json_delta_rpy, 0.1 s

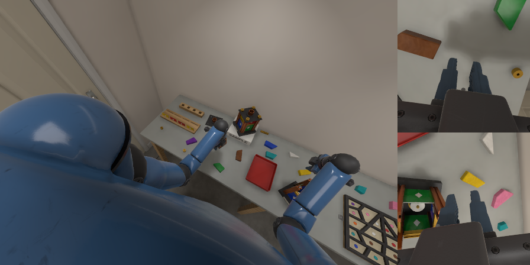R 596 -343 219, 36 -8 -93, 91 -18 37, 21. L 511 148 104, 0 -1 -100, -97 26 0, 21. Base. Camera 95 42 890, 48 28 -83, 51 -86 0

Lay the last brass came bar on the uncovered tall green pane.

{"base": {"forward": -0.8, "left": 9.3, "turn_left": 1.8}}
